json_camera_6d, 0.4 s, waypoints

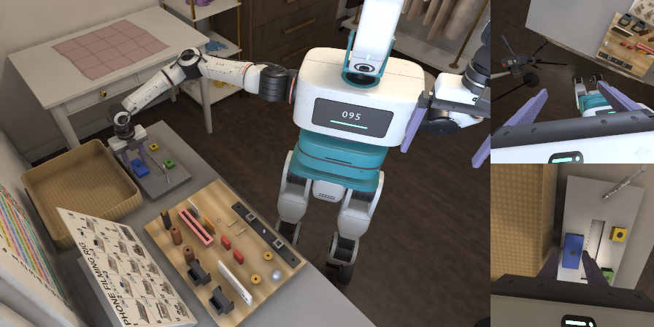R -421 7 1347, 1 67 75, 77 -48 42, 51. L 403 -23 708, 1 67 75, -95 -23 22, 128. Base. Camera 1052, -1 -67 -75
{"right": {"position": [-0.421, 0.007, 1.347], "rotation": [-0.638, -0.569, 0.518, 0.770, -0.481, 0.420], "gripper": 0.051}, "left": {"position": [0.403, -0.023, 0.708], "rotation": [-0.316, 0.709, -0.630, -0.949, -0.231, 0.216], "gripper": 0.128}, "base": [0.000, 0.000, 0.000]}

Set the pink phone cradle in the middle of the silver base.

{"right": {"position": [-0.415, -0.035, 1.292], "rotation": [-0.638, -0.569, 0.519, 0.770, -0.482, 0.418], "gripper": 0.051}, "left": {"position": [0.403, -0.023, 0.709], "rotation": [-0.316, 0.709, -0.631, -0.949, -0.231, 0.215], "gripper": 0.128}, "base": [0.000, 0.000, 0.000]}
